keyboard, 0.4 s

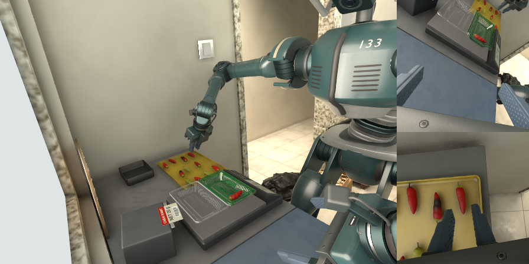R -63 384 913, -32 87 37, 76 0 65, 25. L 149 307 320, -41 52 75, 72 -32 61, 110. Base. Camera 438, -4 32 95, 99 12 0

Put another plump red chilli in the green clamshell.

R> a17 f26 w20 e1
